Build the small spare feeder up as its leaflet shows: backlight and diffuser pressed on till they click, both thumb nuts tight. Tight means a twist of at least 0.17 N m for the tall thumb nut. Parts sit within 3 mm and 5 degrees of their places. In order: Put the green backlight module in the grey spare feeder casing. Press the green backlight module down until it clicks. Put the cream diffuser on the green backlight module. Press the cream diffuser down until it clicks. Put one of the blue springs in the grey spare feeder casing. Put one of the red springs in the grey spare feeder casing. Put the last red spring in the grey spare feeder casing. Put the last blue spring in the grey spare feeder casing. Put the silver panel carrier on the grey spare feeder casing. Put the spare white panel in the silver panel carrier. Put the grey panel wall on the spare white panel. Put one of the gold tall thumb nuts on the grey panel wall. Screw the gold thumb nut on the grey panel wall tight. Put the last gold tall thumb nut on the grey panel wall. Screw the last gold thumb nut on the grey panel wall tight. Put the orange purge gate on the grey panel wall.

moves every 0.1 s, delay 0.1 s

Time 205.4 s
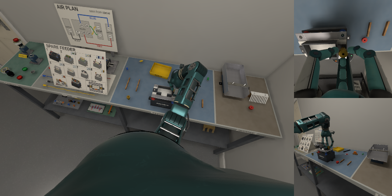C559 R546670365501600500577499436028t500478652i520512652m481511652e528624297

R500499500500454501500t500505500i499500500m505497500
R499499500500474500500t500502499i496498498m503498499
R500500500500505500500t500505497i490495495m508495495
R500500500500534500500t500508496i486492493m512493493
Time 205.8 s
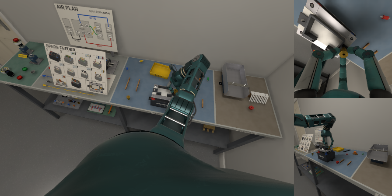C559 R546670365500600500600500494021t500482653i518511653m484509653e533613305

R500500499500552500500t500506497i489494495m509495495
R500499499500558500500t500506497m509495495
R500499500500558500500t500508496i488493494m510494494
R500499500500558500500t500509496i487493494m512494494
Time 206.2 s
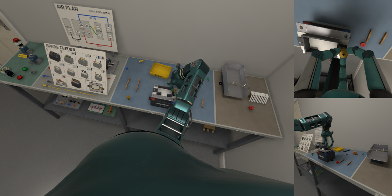C559 R546670365500600500578500438019t500482652i517510652m485508652e529624297

R500499499500558499500i486492493m512493493
R500499499500559499500i487493494m512494494
R500499499501546499500t500504498i494496497m506497497
R500499499501526499500t500500499i501500500m499500500
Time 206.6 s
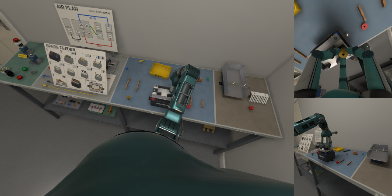C559 R546670365499600499507499400019t500482652i517510652m485508652e521631290

R500499498500510499500t500499500
R500499499500503499500t500499500i501501500m499501500
Rt500499500i502501500m498501500
Rt500498500i502501500m497501500
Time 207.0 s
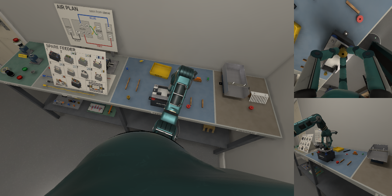C559 R546670365500600500483500401023t500480652i518511652m484509652e519633290

hold
R500500499499486500500
R500500499499463500500t500499500m498501500
R501500500500448500500t500499500
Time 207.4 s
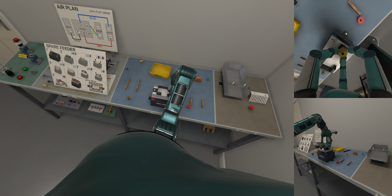C559 R546670365500600499496499400028t500478652i520512652m482511652e520632290

R501500501500443501500
R500500501500442501500t500499500
R500500500500441501500t500500501i499500500
R500500500500442500500t500504500i496497500m503498500
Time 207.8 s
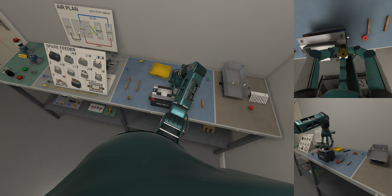C559 R546670365500600499570499429029t500477652i520512653m480511652e527627295

R500499501500442500500t500505500
R499499501500455501500t500506500i495497500m504498501
R499499500500474501500t500505500i500500499m504498500
R500500500500504500500t500501500m504498500
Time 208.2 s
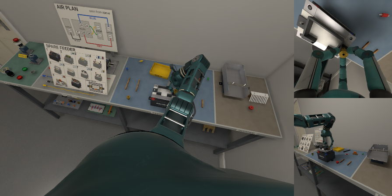C559 R546670365500600500600500492022t500482653i518510653m483510653e532615305

R500500500500534500500t500504498i492496497m505497497
R500500499500552500500t500507496i487493495m509495495
R500500499500558500500t500509495i486492494m511494493
R500500499500559500500t500510495i486492493m511494494
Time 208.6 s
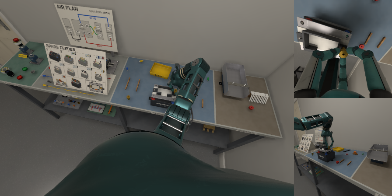C559 R546670365500600500585500447020t500483652i517510653m485509652e531620300

R500500499501559500500t500511495i485491493m512493494
R499499499501559500500
R499499498500558499500i487492493
R499499499500545499500t500505498i493496497m505497497
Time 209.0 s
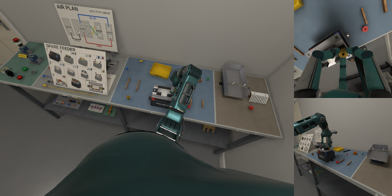C559 R546670365499600500517500401019t500483652i516509653m485509652e523630291

R500500499501526499500t500500499i500500499m499500500
R500500499500497500500t500499500i501500500
R500500498499467500500t500499500i501501500m499501500
R500500499500448500500t500499500i502501500m498501500
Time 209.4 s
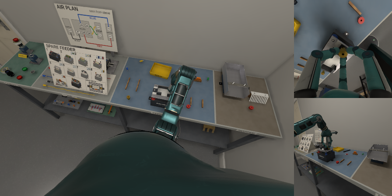C559 R547670365499600500496500400022t500480653i518510653m484509652e520632290

R500500500500442500500t500498500i503502500m497502500
R500500500500442500500t500498499
R500500500500442500500t500500499i499499499m500500501
R500499501500442501500t500505500i495497500m504498500
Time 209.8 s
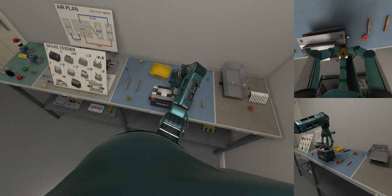C559 R546670365501600499570499429028t500478652i520512653m481511652e527627295

R501499501500442501500t500504501
R500499501500455501500t500504501i500500499m505497500
R499500500500474501500t500502499i496498498m503498499
R500500500500504500500t500506496i490494495m508495495
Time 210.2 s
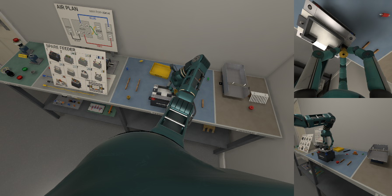C559 R546670365500600500600500492022t500482653i518511653m484509653e532614305

R500500500500534499500t500507496i488493495m510494494
R500500500500553499500m509495495
R500499499501558500500m510495495
R500499499501558500500t500508496i488493494m511494494
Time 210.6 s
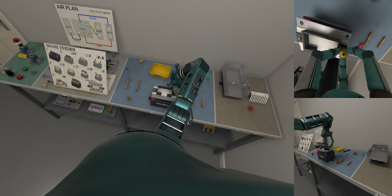C559 R546670365500600499584499446019t500482652i517510652m485509652e530620300

R500499499500558500500t500509496i487492494m512493494
R500499499500558500500i486492493m513493493
R500499499501558500500m512493494
R500499499501546499500t500504498i494496497m506497497
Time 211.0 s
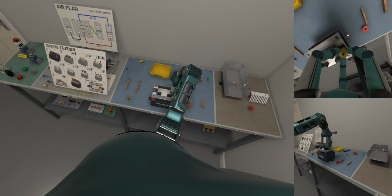C559 R546670365499600499517499401019t500482652i517510652m485508652e523630291

R499499499500526499500t500499500i501500500m499500500
R499499499500510499500
Rt500499500i501501500m499501500
R500500499t500499500i502501500m498501500
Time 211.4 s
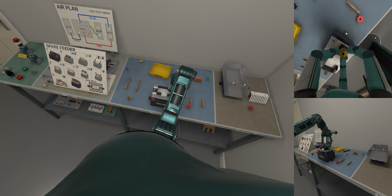C559 R546670365500600501483500401023t500480652i518511653m484509652e519633290

Rt500497500i503501500m497502500
Ri502501500
R500500500499494500500
R500500500499473500500m498501500
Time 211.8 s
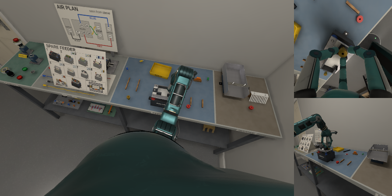C559 R546670365500600500484500401028t500477652i521512653m482511652e519633290

R501500500500453500500
R501500500500444500500t500499500
R501499500500442501500
R500500500500442501500
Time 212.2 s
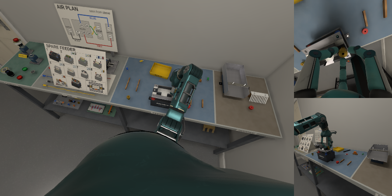C559 R546670365501600499547499411030t500477652i521512653m480512652e524630292

R500500501500441501500t500504500i496498500m503498500
R500500501500442500500t500505500i495497500m504498500
R500499501500448501500t500505500i495497500m504498500
R499499500500466501500t500505500i499500499m504498500
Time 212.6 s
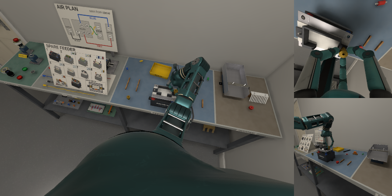C559 R546670365501600500597499474024t500480652i518511653m483510652e531619301

R499499500500491501500t500501500i497498499m501500500
R500500500500523500500t500504498i492495496m506497497
R500500499500546499500t500506496i487493494m510494494
R500499499500557500500t500507496
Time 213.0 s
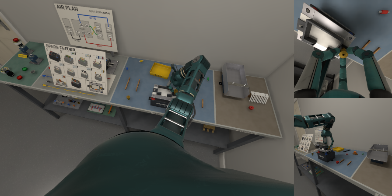C559 R546670365500600500596500472020t500482652i517510653m484509652e532616304

R500499499500559500500t500508496i488493494m511494494
R500499499500558500500t500509496i486492493m512493494
R499499498501558500500
R499499498501559499500
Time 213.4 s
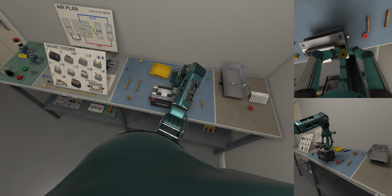C559 R546670365500600499545499411019t500483652i516509652m485509652e526627294

R499499499501553499500t500506497i491495495m508495496
R499499499500534499500t500502499i498499499m502499499
R499499499500509500500t500499500i501500500m499500500
R499499499500478500500t500499500i501501500m499501500
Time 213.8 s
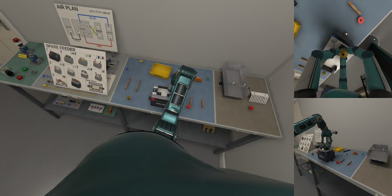C559 R546670365500600500487500401021t500482652i517510653m484509652e520632290

R500500498500455499500t500498500i501501500m498501500
R500500499500444499500i502501500m497502500
R501500500500442500500t500499499
R501499501500442501500t500499499
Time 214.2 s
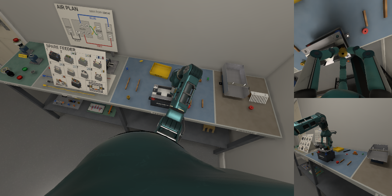C559 R546670365501600499547499412026t500479652i519511653m482510652e524630292

R501499501500442501500t500499501i496497500m503498501
R501499501500442500500t500498501i495497500
R500500501500448500500i495497499m504498500
R498499501500466501500t500502499i497498498m502499499
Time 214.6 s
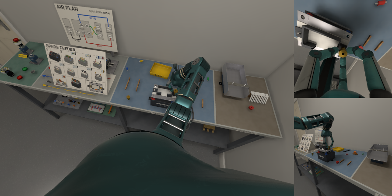C559 R547670365501600500597499475025t500477653i518510654m484509653e531619301

R498499500500491501500t500506498i492495496m506496497
R499500500500523500500t500510496i487492493m511493494
R500500499500546500500t500510496i485491492m513492492
R499499499500557500500t500507497
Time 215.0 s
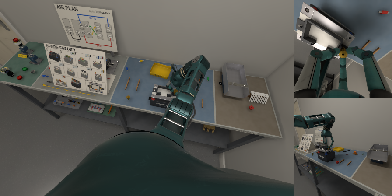C559 R546670365500600500596500473019t500482651i516509652m485509652e532616304

R499499499500559500500
R499499499500560500500
R499499499501560500500m512493494
R499499499501560499500
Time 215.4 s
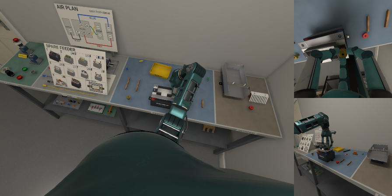C559 R546670365500600499546499411019t500481651i516509652m485508651e526627294

R499499499501554499500t500505498i491495495m508496496
R499499500501535499500t500501499i498499499m502499499
R500499499501517500500t500499500i501500500m499500500
R500499499t500499500i501501500m499501500
